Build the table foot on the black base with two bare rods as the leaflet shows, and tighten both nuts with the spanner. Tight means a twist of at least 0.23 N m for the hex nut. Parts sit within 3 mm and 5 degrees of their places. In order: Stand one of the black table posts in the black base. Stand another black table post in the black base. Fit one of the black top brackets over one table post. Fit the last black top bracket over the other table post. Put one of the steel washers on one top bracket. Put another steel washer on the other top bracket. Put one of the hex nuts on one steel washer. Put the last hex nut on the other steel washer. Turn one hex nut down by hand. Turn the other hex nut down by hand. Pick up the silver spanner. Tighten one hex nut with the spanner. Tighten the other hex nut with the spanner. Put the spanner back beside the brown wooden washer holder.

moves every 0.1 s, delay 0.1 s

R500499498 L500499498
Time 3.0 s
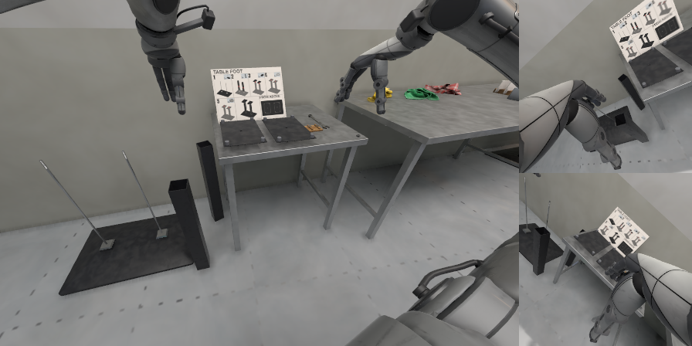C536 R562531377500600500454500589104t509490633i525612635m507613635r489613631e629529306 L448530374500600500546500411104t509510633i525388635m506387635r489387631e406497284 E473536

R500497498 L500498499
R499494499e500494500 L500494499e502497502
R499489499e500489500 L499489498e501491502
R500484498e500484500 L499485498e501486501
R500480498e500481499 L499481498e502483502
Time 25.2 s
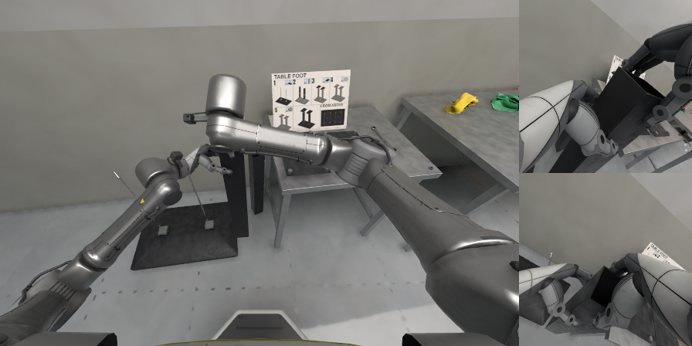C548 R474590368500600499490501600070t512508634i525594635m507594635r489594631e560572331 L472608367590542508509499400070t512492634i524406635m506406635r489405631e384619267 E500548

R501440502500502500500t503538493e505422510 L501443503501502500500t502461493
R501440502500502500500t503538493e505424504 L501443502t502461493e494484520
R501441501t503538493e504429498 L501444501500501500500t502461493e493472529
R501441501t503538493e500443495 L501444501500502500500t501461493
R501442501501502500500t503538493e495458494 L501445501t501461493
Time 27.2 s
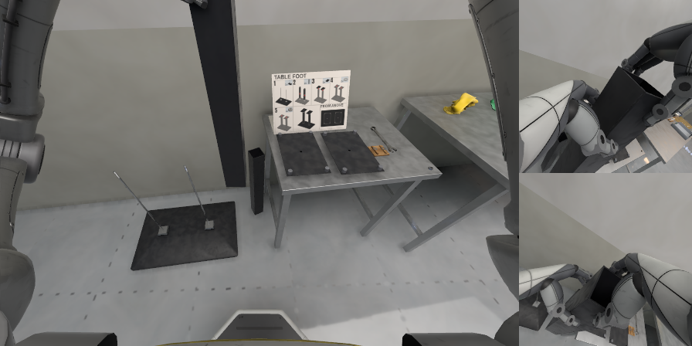C548 R474488373500600499499501600070t512508634i525594635m507594635r489594631e546482315 L472506373591542500501500400070t512492634i524406635m506406635r489405631e381554313 E500548

Rt502539493 Lt500462493
Rt502539493 Lt500462493
Rt502539493 Lt500462493 B501504500
Rt502539493m499488499 Lt500462493 B503510501
Rt503539493 Lt500462493 B506517502
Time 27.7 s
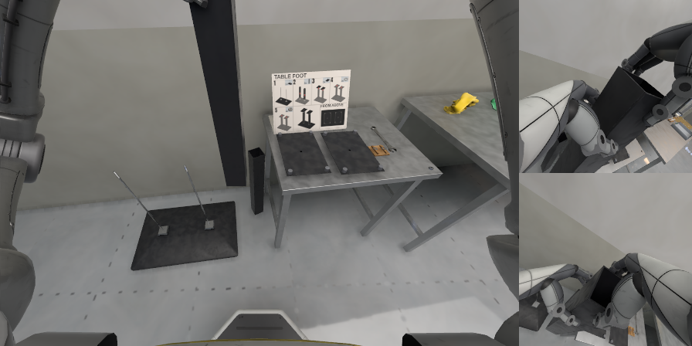C548 R474488373500600500499500600070t512508634i525594635m507594635r489594631e545482315 L472506373591542501501500400070t512492634i524406635m506406635r489405631e380554313 E500548

Rt503539493 L497499499500500500500t500462493 B508524504
Rt503539493 Lt500462493 B510531505
Rt503539493 Lt500462493 B512537506
Rt503539493 Lt499462493 B514543506
Rt502539493 Lt499462493 B516549507
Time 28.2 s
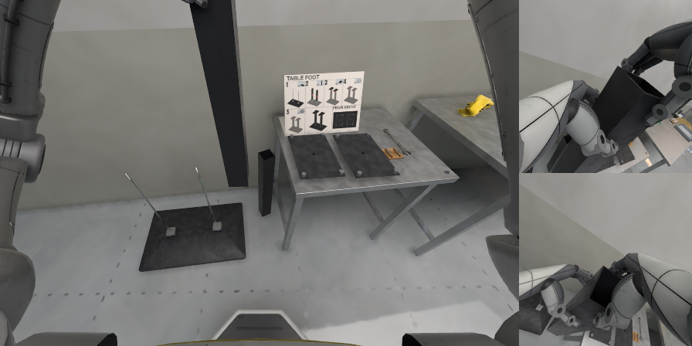C548 R474488373500600499499501600070t512508634i525594635m506594636r489594631e545483315 L472506373591542500501499400070t512492634i524406635m506406635r489405631e380554313 E500548

Rt502539493 Lt499462493 B517553508
Rt502539493 Lt499462493 B518557508
Rt502539493 Lt499462493 B519560508
Rt502539493r500494500 Lt499462493 B520563509
Rt502539493 Lt499462493 B521564510
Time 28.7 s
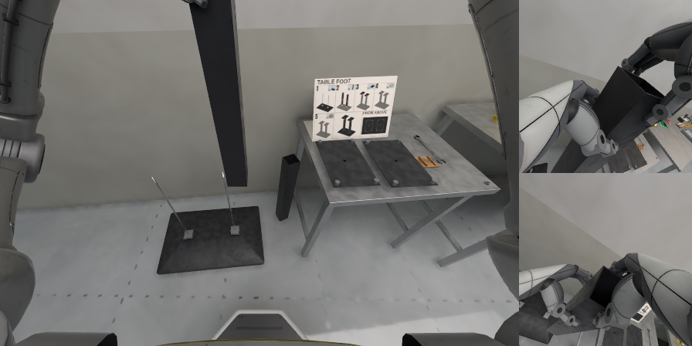C548 R474488373500600500499500600070t512508634i525594635m506594636r489594631e545483315 L472506373591542500501499400070t512492634i524406635m506406635r489405631e380554312 E500548

Rt502539493 Lt499462493 B521565510
Rt502539493 Lt499462493 B521566510
Rt502539493 Lt499462493m500512499r500506500 B521566509
Rt502539493 Lt499462493 B521565509
Rt502539493 Lt499462493 B520562509
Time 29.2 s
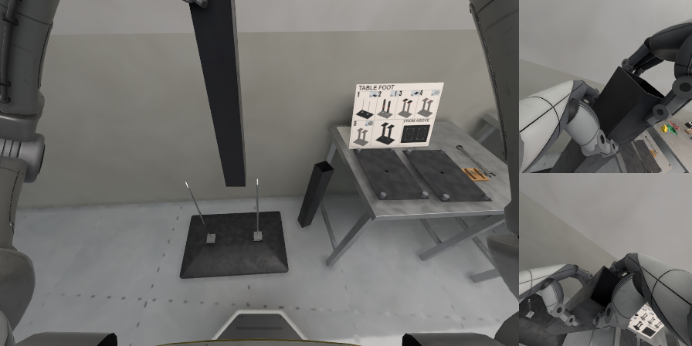C548 R474488373500600500499500600070t512508634i525594635m506594636r489594632e546482315 L472506373591542500501499400070t512492634i524406635m506406635r489405631e381554312 E500548

Rt502539493 Lt499462492i500521498 B519559509
Rt502539493 Lt499462492 B517555509
Rt502539493 Lt499462492 B516552507
Rt502539493 Lt499462493 B515547507
Rt502539493 Lt499462493 B513541506
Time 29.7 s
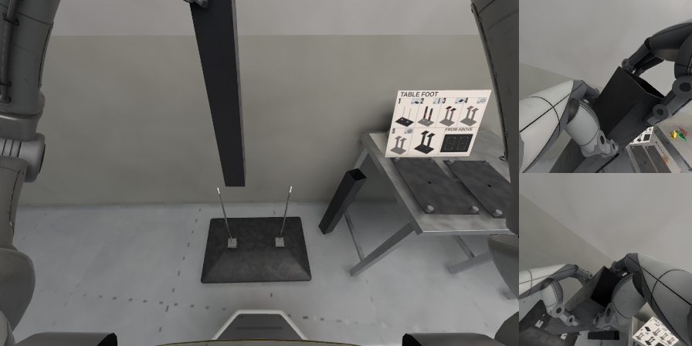C548 R475488373500600500499500600070t512508634i525594635m506594636r489594632e547482315 L472506373591542500501499400070t512492633i525406635m506406636r489405631e381554312 E500548

Rt502539493 Lt499462493 B511534505
Rt502539493 Lt499462493 B509528504
Rt502539493 Lt498462493 B507522503
Rt502539493 Lt498462493 B505515502
Rt502539493 Lt498462493 B503507501
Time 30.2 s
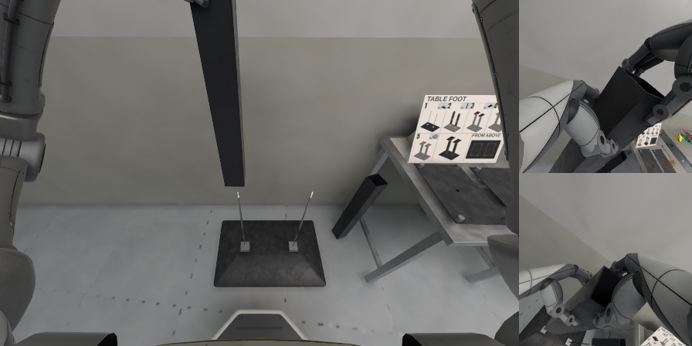C548 R475488373500600500499500600070t512508634i525594635m506594636r489594632e547482315 L472506373591542500501499400070t512492634i525406635m506406636r489405631e381554312 E500548

Rt502539493 Lt498462493
Rt502539493 Lt498462493
Rt502539493 Lt498462493
Rt502539493 Lt498462493
Rt502539493 Lt498462493
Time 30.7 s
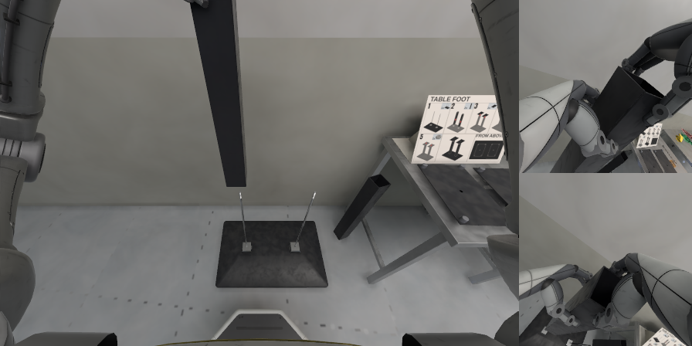C548 R475488373500600500499500600070t512508634i525594635m506594636r489594632e546482315 L472506373591542500501499400070t512492634i525406635m506406636r489405631e380554313 E500548

Rt502539493 L499497498t498462493
Rt502539493m500487498 Lt498462493
Rt502538493 Lt498462493
Rt502539493 Lt498462493
R502495497t502539493 L501497497t498462493
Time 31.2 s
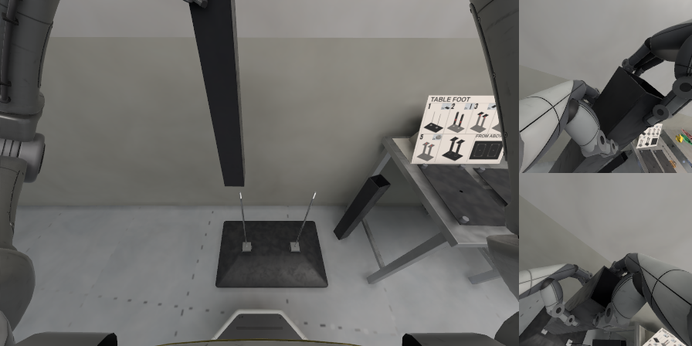C548 R474488373500600500499500600070t512508634i525594635m506594636r489594632e546482315 L472506373591542500501499400070t512492634i525406635m506406636r489405631e381554312 E500548

R502499497t502539493 L501501498t498462493
R503506498t502539493e507501500 L502508498t498462493
R505514499t502538493e513502501 L503515499t498462493
R506518498t502539493e514508505 L505520499t498462493m501512498
R506520498t502539493e511512508 L506522499t498462493
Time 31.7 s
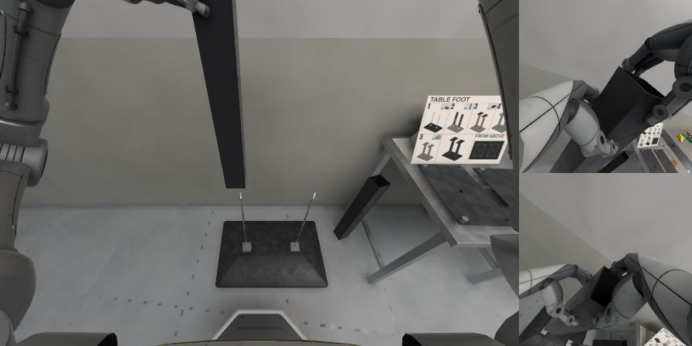C548 R475492374500600500499500600070t512508634i525594635m507594636r489594632e550483316 L472510374591542501501499400070t512492634i525406635m506406636r489405631e380557312 E500548

R506520499t502538493r500495499e511513508 L505522499t498462493
R505517499t502538493e509512507 L504519498t498462493
R505513498t502538493e506510506 L504514498t498462493
R504506497t502539493r500494500e503507504 L502507497t498462493
Rt502538493e499504502 L501501497t498462493
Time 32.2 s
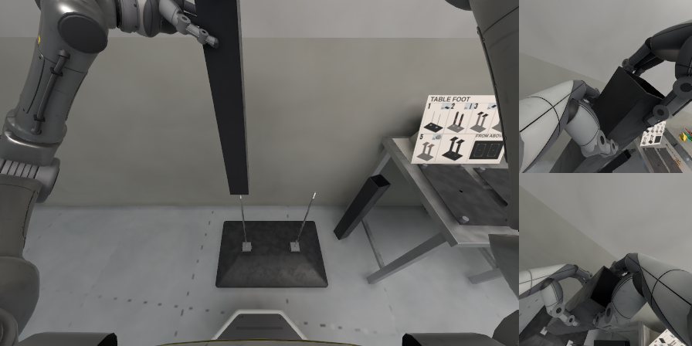C548 R477504374500600500499500600070t512508634i525594635m507594636r489594631e556488320 L474523374591542501501499400070t512492634i525406635m507406635r489405631e380566309 E500548

Rt502539493 Lt498462493
R501495497t502538493 Lt498462493
Rt502539493 Lt498462493
R502500498t502539493 L501501498t498462493
R502506498t502538493 L501508498t498462493
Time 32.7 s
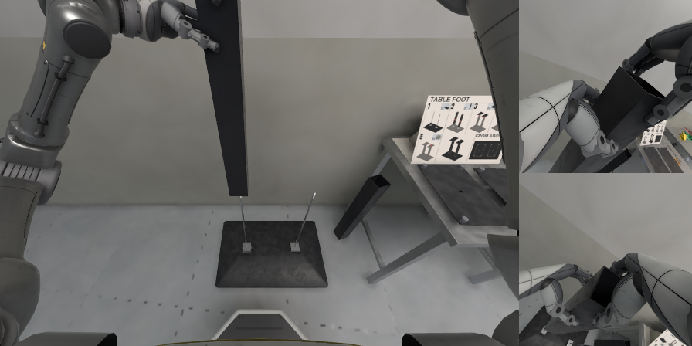C548 R477505374500600500499500600070t512508634i525594635m507594636r489594631e556489320 L474524374591542500501499400070t512492634i525406635m507406635r489405631e380567309 E500548

R502511498t502538493 L501513498t498462493
R502513497t502538493 L501514498t498462493
R502514497t502538493e504509504 L501515497t498462493
R502514497t502538493e504509504 L501516497t498461493
R502519497t502539493e504512506 L501521497t498462493
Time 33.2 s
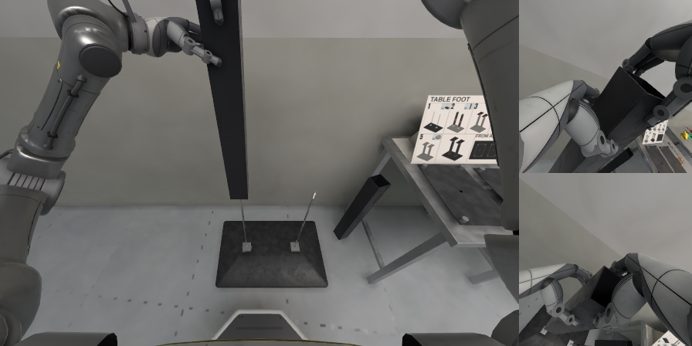C548 R477513374500600500499500600070t512508634i525594635m507594636r489594631e559493322 L474532374591542501501499400070t512492634i525406635m507406635r489405631e379573306 E500548

R501526497t502538493e505516508 L501527497t498461493
R501534498t502538493e506520509 L501536498t498461493
R502541498t502539493e507523510 L501543498t498462493
R502545498t501538493e508526510 L501547498t498462493
R502547497t501538493e506528510 L501548497t498461493
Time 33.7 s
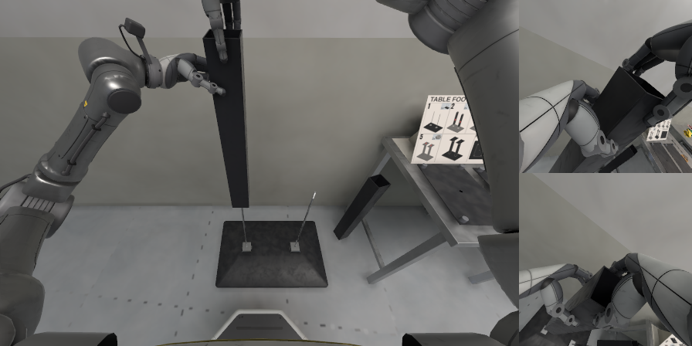C548 R477532374500600500499500600070t512508634i525594635m507594636r489594631e563502327 L474550374591542501501499400070t512492634i525406635m507406635r489405631e379586300 E500548

R501547497t501538493e505529510 L501549497t498461493
R501547497t501539493e503529509 L501549497t498462493
R501547497t501538493e503529508 L501549497t498462493
R502548498t501538493e502529507 L501550498t498462493
R502547498t501538493e502528506 L501549498t498461493
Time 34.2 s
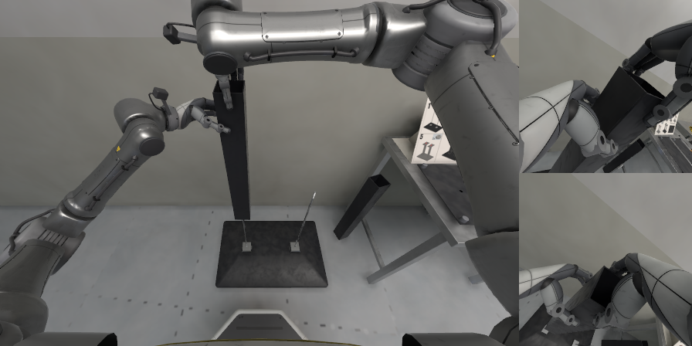C548 R477560374500600500499500600070t512508634i525594635m507594636r489594631e566517332 L474578374591542500501499400070t512492634i525406635m507406635r489405631e381602287 E500548

R502548498t501539493e499532506 L501549498t498462493m500512498
R501547498t501538493e500533505 L501549498t498461493
R501547497t501539493e499532504 L501549498t498462493
R501547497t501538493e498530502 L501549498t498461493
R502547498t501538493e498531501 L501549498t498461493e507515487
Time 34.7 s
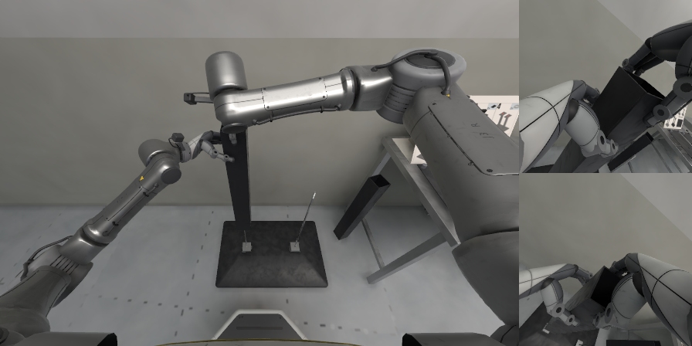C548 R477589374500600500499500600070t512508634i525594635m507594636r489594631e567535334 L475607374591542500501499400070t512492634i525406635m507406635r489405631e384614276 E500548

R501548498t501538493e497533501 L500549498t498461493e507511489
R501545498t501538493e496530500 L500547498t498461493e507506491
R502548497t501538493e496533498 L501550497t498461493e507508494
R501547498t501538493e495532497 L501549498t498461493e506505498
R501547498t501539493e495532496 L501549499t498461493
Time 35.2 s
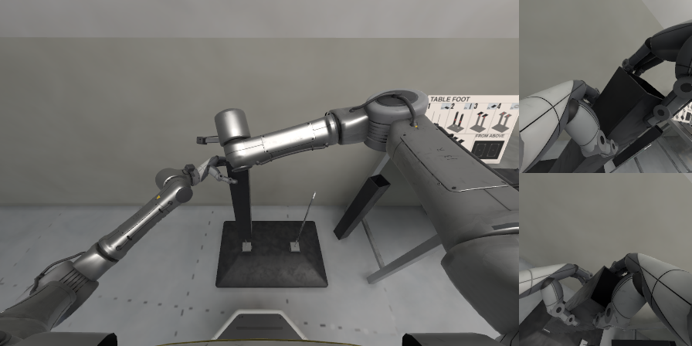C548 R477617374500600500499500600070t512508634i525594635m506594636r489594631e566552334 L475635374591542500501499400070t512492634i525406635m507406635r489406631e388620269 E500548

R501547498t501538493e494532495 L500548499t498461493
R501546498t501538493e493531494 L500548498t498461493
R501546498t501538493e492530493 L500548498t498461493
R501543499t501538493e491528493 L500544499t498461493
R501538499t501538493e491526493 L499540499t498461493
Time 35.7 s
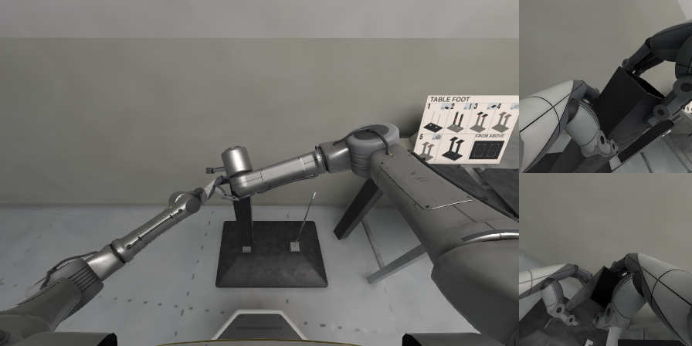C548 R477645374500600500499500600070t512508634i525594635m506594636r489594631e563569331 L475664374591541500501500400070t512492634i525407635m507406635r489406631e389620272 E500548

R501529498t501538493e492520494 L500531499t498461493
R502520498t501538493e494514495 L501521498t498461493
R501509498t501538493e495508497 L501510498t499461493
Rt501538493e497503499 Lt499461493
R501496499t501538493 Lt499461493
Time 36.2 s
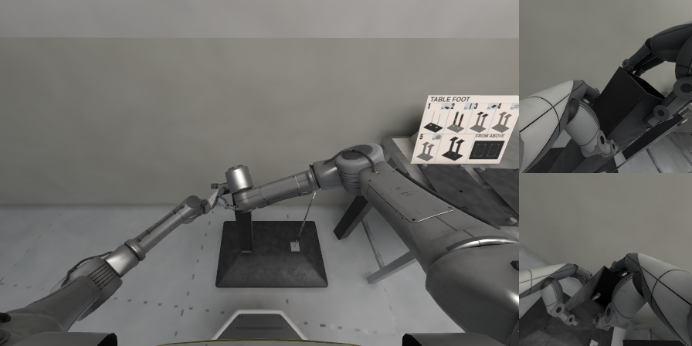C548 R477662374500600500499500600070t512508634i525594635m506594636r489594631e560580328 L475680374591542500501499400070t512492634i525407635m507406635r489406631e398625273 E500548

Rt501538493 Lt499461493
Rt501538493r499494500 L500497499t499461493
Rt501538493 Lt499461493
R501496499t501538493 Lt499461493
R499499499t501538493r500494500 L499500499t499461493
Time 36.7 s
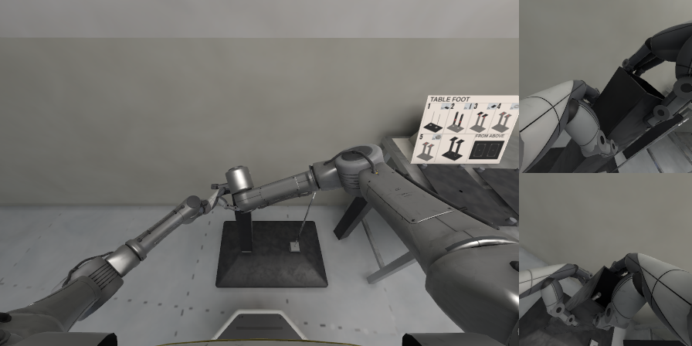C548 R477662374500600500499500600070t512508634i525594635m506594636r488594631e560580328 L475681374591542500501499400070t512492634i525407635m507406635r489406631e398625273 E500548

R498502499t501538493 L498504500t499461493
R498504499t501538493 L497506500t499461493
R498505500t501538493e491505499 L497507500t499461493
R498505499t501538493e491505499 L497507499t499461493
R499505499t500538493e494505498 L498507499t499461493
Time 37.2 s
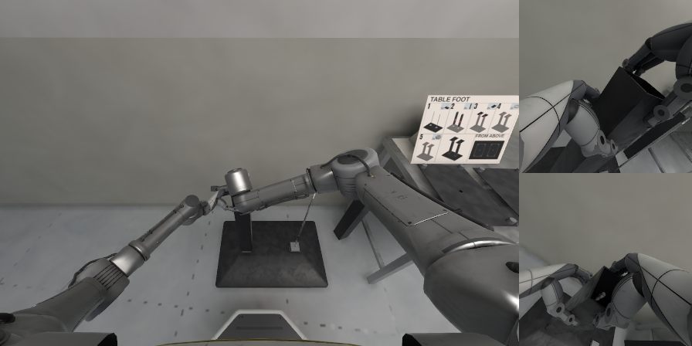C548 R476666374500600500499500600070t512508634i525594635m506594636r489594631e557582327 L473684374591542500501499400070t512492634i525407635m507406635r489406631e402626273 E500548

R500505499t500538493e494505498 L499506499t499461493
R500505499t500538493e494505498 L500507499t499461493
R501506498t500539493e494507498 L500508499t499461493
R500510497t500538493e494508497 L500512498t499461493m499511499
R500514498t500538493e494510496 L500515498t499461493
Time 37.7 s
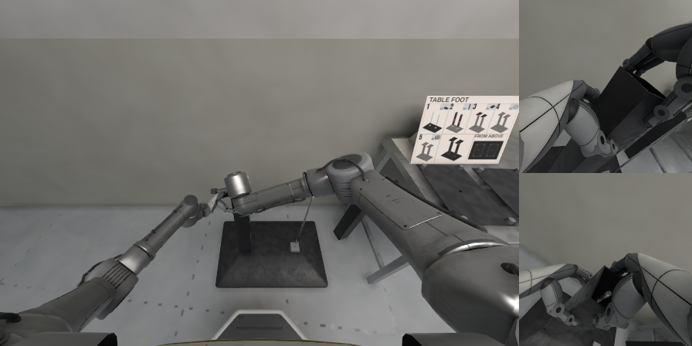C548 R475670376500600501499499600070t512508634i525594635m506594636r489594631e555585327 L472688376591542500501500400070t512493634i526407635m507406635r489406631e406628276 E500548

R501518498t500538493e493511496 L500518498t503460493
R502520498t503539493m500488498r500495500e494511496 L500517499t503461493i497521498
R503517498t503539493e496510496 L501515498t503461493
R503513497t503539493e497508497 Lt503460493
Rt503539493e497506497 Lt503460493
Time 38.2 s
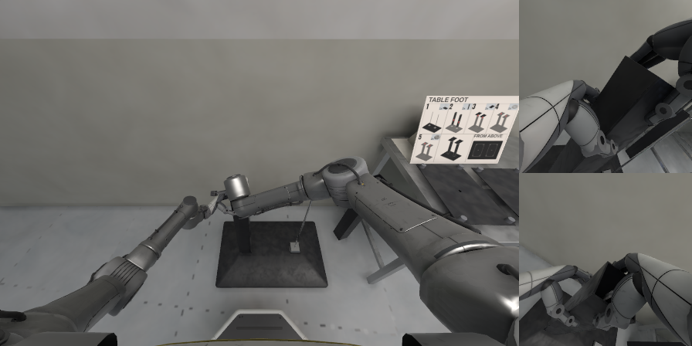C548 R474673376500600501499499600070t512507634i525593635m507594635r488594631e553587326 L472693376591541501501500400070t512493634i527407635m507406635r489406631e411629278 E500548

Rt503539493 Lt503461493
Rt503539493 Lt503461493
R503509498t503539493 Lt503460493
R503506498t503539493 L501504498t503460493
R503503498t503539493 L501501498t503460493
R503500497t503539493 L501499498t503461493
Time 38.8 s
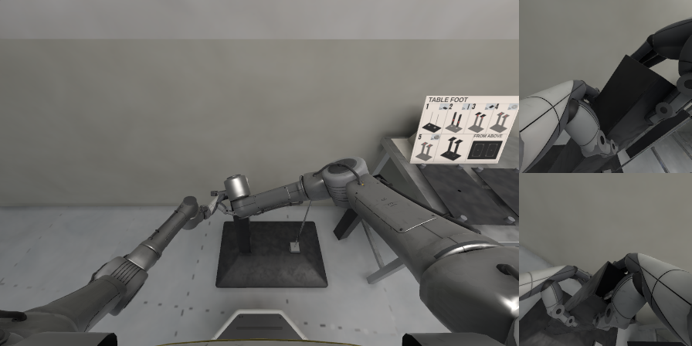C548 R474673376500600500499500600070t512507634i525593635m507594635r488594631e553587326 L472693376591541501501500400070t512492634i527407635m507406635r489406631e410629277 E500548

R502496497t503539493 L501496497500500501500t503461493
R501493497t503539493 L501493497t503460493
R501490497t503539493 L500491498t503461493r500505500
R501487498t503539493 L500489498t503461493
R500487498t503539493e498493503 L500489498t503460493
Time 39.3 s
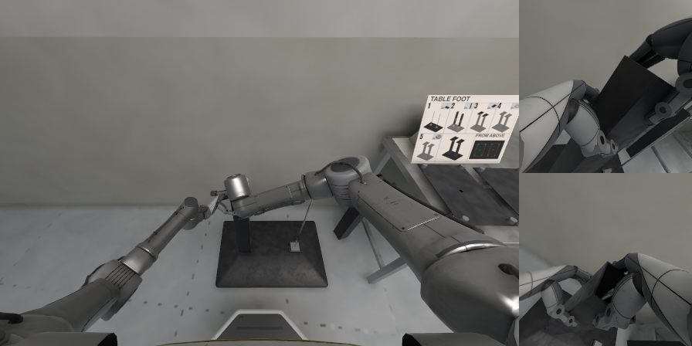C548 R475672374500600500499500600070t512508634i525593635m507594635r488594631e555586325 L473691374591542501501499400070t512493634i525407635m506406636r489406632e408629273 E500548

R501491498t503539493e497495503 Lt503460493
Rt503539493e498497502 Lt503461493
R501495499t503539493 Lt503461493
Rt503539493 Lt502460493
Rt503539493 Lt502460493
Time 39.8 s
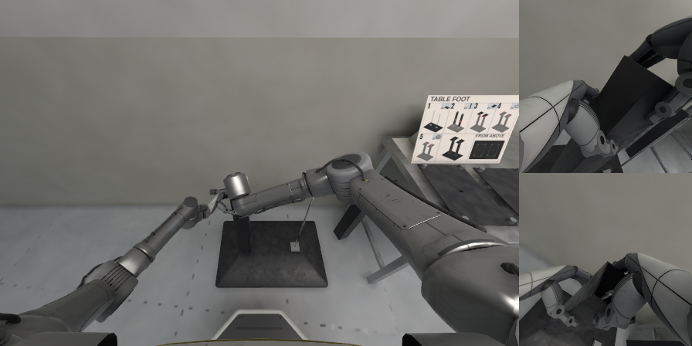C548 R475670374500600500499500600070t512508634i525593635m507594635r488594631e555585326 L472689374591542501501500400070t512493634i525407635m506406636r489406632e406628273 E500548

Rt503539493 L500497499t502461493
R500495498t503539493 Lt502461493
Rt503539493 Lt502460493
Rt503539493 Lt502460493
R501495497t503539493 Lt502460493
Rt503539493 Lt502460493
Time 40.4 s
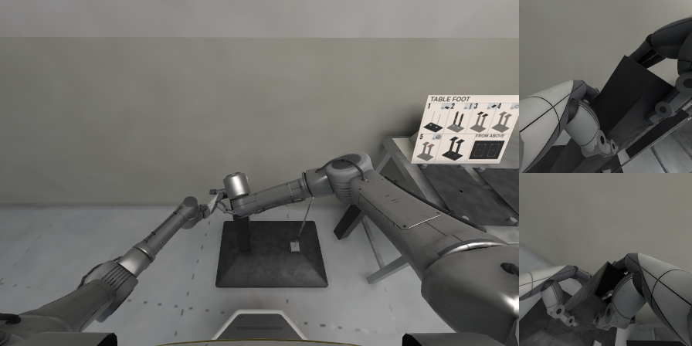C548 R475670374500600500499500600070t512508634i525594635m507594635r488594631e555585326 L472689374591542501501500400070t512493634i526407635m506406636r489406632e406628273 E500548

Rt503539493 Lt502460493
R501495499t503539493 L501498500t502460493
R502496499t503539493 L502498500t501460493
R503497499t503539493 L503499500t501460493
R504497499t503539493 L504500500t501460493
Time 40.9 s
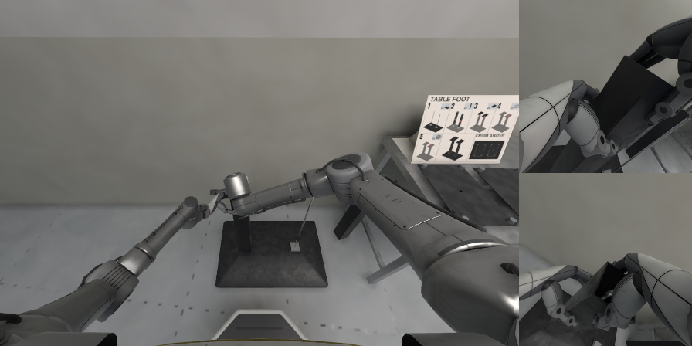C548 R475670374500600500499500600070t512508634i525594635m507594635r488594631e555585326 L473690374591542501501500400070t512493634i526407635m506406636r489406632e406628273 E500548

R505497499t503539493 L505500501t501460493
R505497499t503539493 L505500501t501460493
R504497499t503539493 L504500500t501460493i499520498
R502497499t503539493 L502499500t501460493
R502496499t503539493 L501498500t501460493
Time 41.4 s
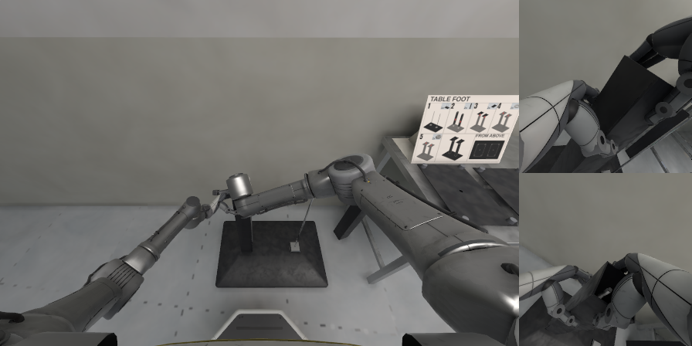C548 R477671375500600500499500600070t512508634i525594635m507594635r488594631e557585325 L475691375591542501501500400070t512493634i526407635m506406636r489406632e409629274 E500548

Rt503539493 Lt501460493
R501495498t503539493 L501497499t501460493
Rt503539493 Lt501460493
Rt503539493 Lt500460493
R501496498t503539493 L501499499t500460493
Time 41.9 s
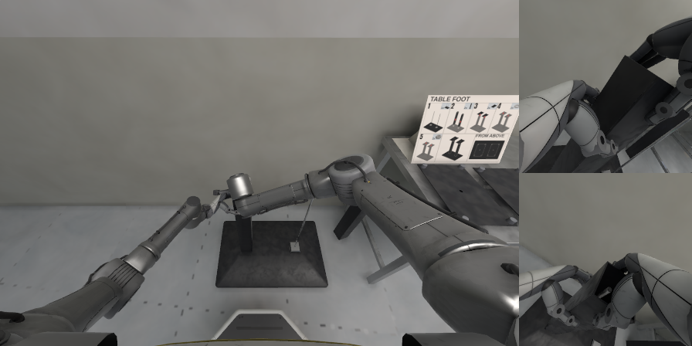C548 R477672375500600500499500600070t512508634i525594635m507594635r488594631e557586325 L475691375591542501501500400070t512493634i526407635m506406636r489406632e409629274 E500548

R501498497t503539493 L501501498t500460493
R501500497t503539493 L501502498t500460493
R501500498t503539493 L501502498t500460493
R501500498t503539493e495502500 L501502499t500460493
R500500498t503539493e495501500 L500502499t500460493
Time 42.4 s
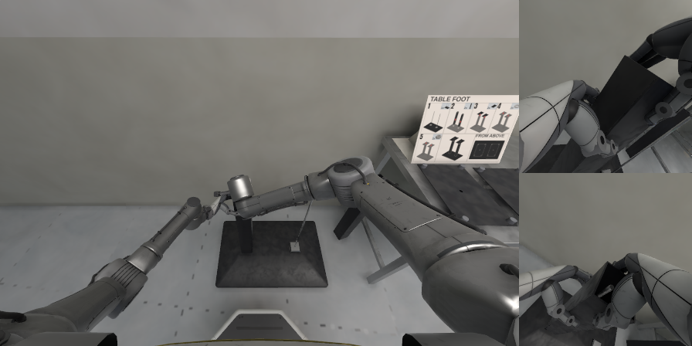C548 R477674375500600500499500600070t512508634i525594635m507594635r488594631e557587325 L475693375591542501501500400070t512493634i526407635m506406636r489406632e411630275 E500548

R500500498t503539493i499479498e496503499 L500503499t500460493m501511498
R501500498t503539493e497503499 L501502499t500460493
R500500498t503539493e495501500 L501502499t500460493
R500500498t503539493e495501500 L500502499t500460493
R499500498t503539493e495503499 L499502499t500460493
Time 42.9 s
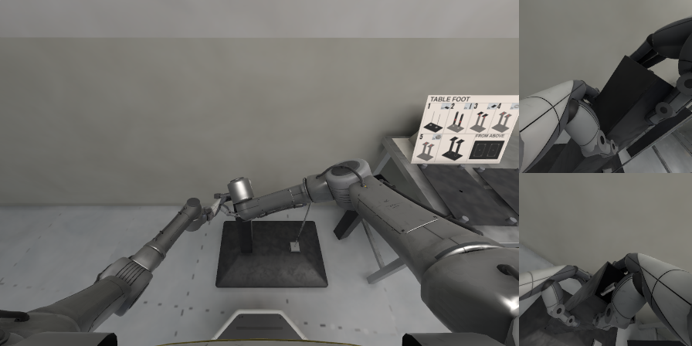C548 R477677375500600500499500600070t512508634i525594635m507594635r488594631e556588324 L475696375591542501501500400070t512493634i526407635m507406635r489406632e414630276 E500548

R498500498t503539493e493504499 L498502499t500460493m500511498
R498499498t503539493e493502500 L498501499t500460493
R498499498t503539493e493501500 L498501499t500460493
R498499498t503539493e493501500 L498501499t500460493
R499499498t503539493e493502500 L498501499t500460493
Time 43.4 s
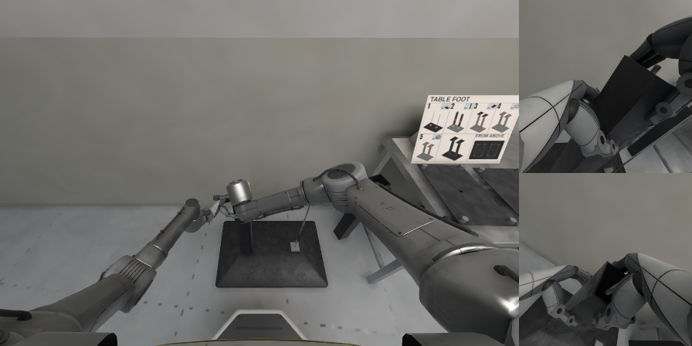C548 R476679374500600500499500600070t512508634i525594635m507594635r488594631e554590323 L474699374591542501501500400070t511493634i526407635m507406635r489406632e416630277 E500548

R499498498t503539493e496503499 L499500499t500460493
R500498498t503539493e496502500 Lt500460493
Rt503539493e497500501 Lt500460493
Rt503539493 Lt500460493
R501495499500500500500t504539493 L500497499t500460493
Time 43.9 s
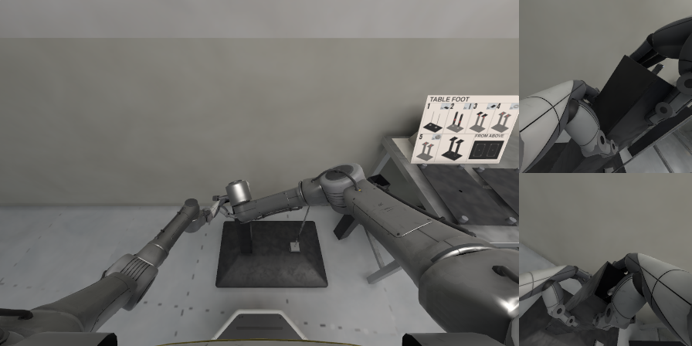C548 R475680375500600500499500600070t512508634i525594635m507594635r488594631e552591323 L473700375591542501501500400070t512493634i526407635m507406635r489406632e417630278 E500548

Rt504539493 Lt500460493
Rt504539493 Lt500460493
Rt504539493 Lt500460493
Rt504539493 Lt500460493
R501499499t502522498i499488499m500493499r500497500 L501498499t499478498i499511500m500506499r500503500
Rt500502500i500499500m500499500r500499500 Lt500498500i500501500m500501500r500501500
Rt500499500i500501500m500501500r500501500 Lt500501500i500499500m500499500r500499500
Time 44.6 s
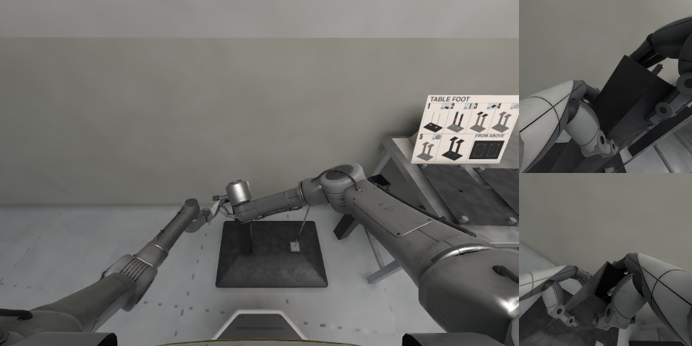C548 R475680375500600500499500600070t512507634i525593635m507594635r488594631e552591323 L473699375591542501501500400070t511493634i526407635m507406635r489406632e416630278 E500548

Ri500501500
Ri500501500m500501500r500502500 Lt500499500i500499500m500499500r500499500
Rt500501500i500501500m500501500 Lt500499500i500499500m500499500r500498500
Rt499497500i500504500m500505500r500504500 Lt499503500i500496500m500495500r500495500
Rt499492499i500508500m500508500r500508500 Lt499507500i499493500m500493500r500492500
Rt499491500i500510500m500510500r500510500 Lt499508500i499491500m500490500r500490500
Rt499492500i500509500m500510500r500510500 Lt499507500i499491500m500490500r500490500
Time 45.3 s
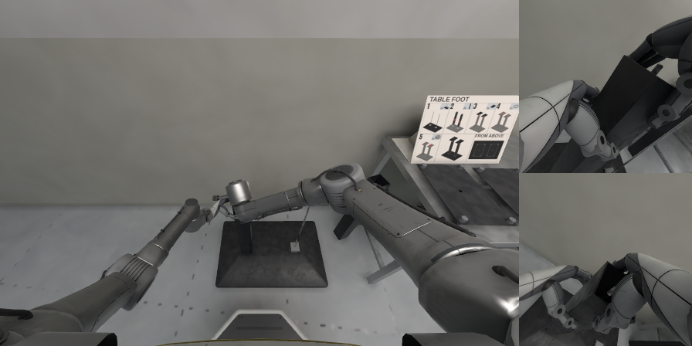C548 R475680375500600500499500600082t511502634i525600635m507601635r488600632e552591323 L473699375591542501501500400082t511499633i526401635m507400635r489399632e416630279 E500548

Rt499494501i500505501m500509500r500509500 Lt499507500i499490500m500490500r500491500
Rt499494500i500503501 Lt499506500
Ri500503500
hold
Lm499500500
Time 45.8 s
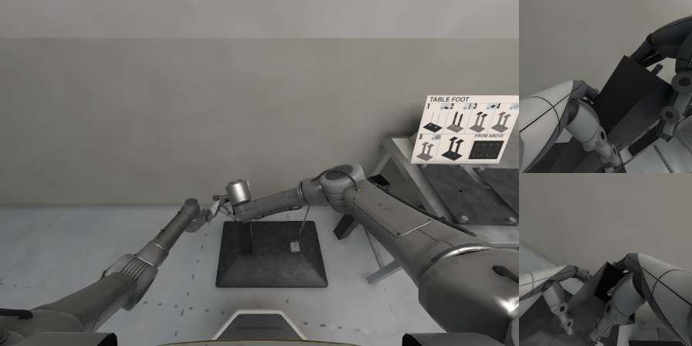C548 R475680375500600500499500600104t508488632i525613635m507613635r488613632e552591323 L473699375591542501501500400104t509510633i525388635m507387635r489387632e416630279 E500548

hold
Rt500502501
hold
R500492499 L493497499
R500477499i499498501 L476492499
R500464499e509479511 L463484499
R501457499i500499500e510473513 L461473499
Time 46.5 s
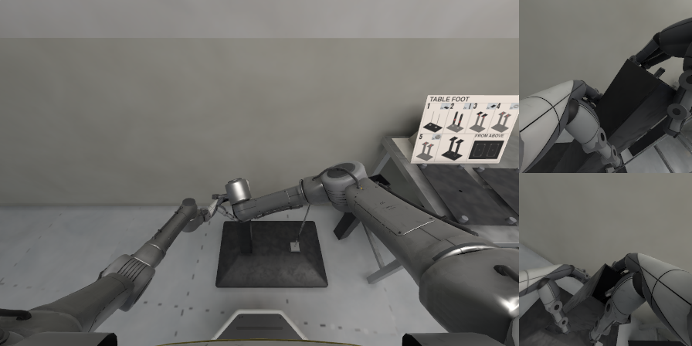C548 R475676375500600500499500600104t509490633i525613635m507613635r488613632e554589324 L468698375591542501501500400104t509510633i525388635m506387635r489387632e413629278 E500548

R501457499t500499500 L468462499
R501464499i501501500 L481453499
R501472499i500501500 L492447500e459481492
R500475499 L496445499e459476496
R501476498500499499500 L496445498500499499500
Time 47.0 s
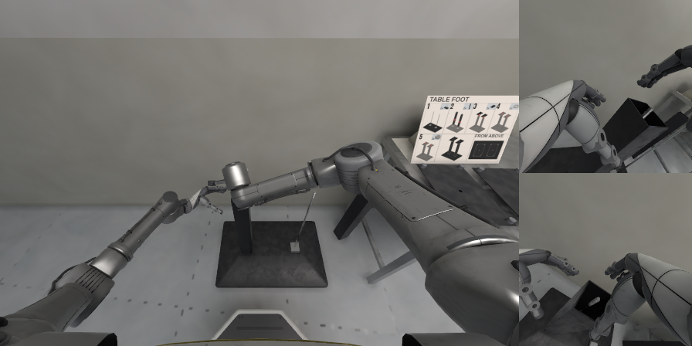C548 R475656375500600501499499600104t509490633i525613635m507613635r488613632e559577330 L454678375590543501501499400104t509510633i525388635m506387635r489387632e392623270 E500548

R501474497500496497500e502481506 L494445496500496500500
R501474495501493495500e499477507 L492451493500493500500e466472491
R500476493501490493500 L494460490501491499500e488500475
R501479492502489492500 L495466489501490498500e510526462
R501478490502488491500 L493467489501488498500e522535459
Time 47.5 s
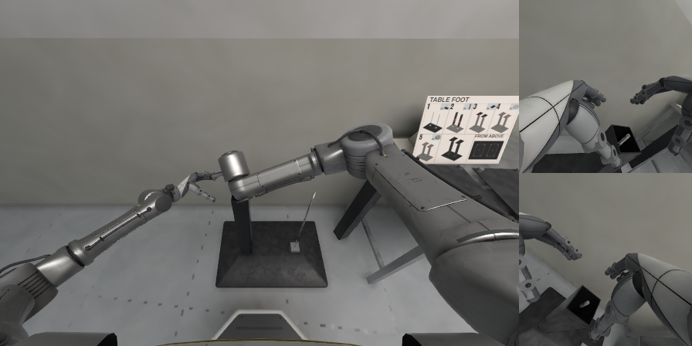C548 R476644373507600502489498599104t509490633i525612635m507613635r488613632e560567333 L450652373589544509510499401104t509510633i525388635m506387635r489387632e374611264 E500548

R501476490502487490500 L490466489501486499500
R500475490502486489500 L488465488501485500500
R501474489502485489500 L487465488500484500500
R501477490502487490500 L488469489500486499500
R501481491502489492500 L490474491501488500500
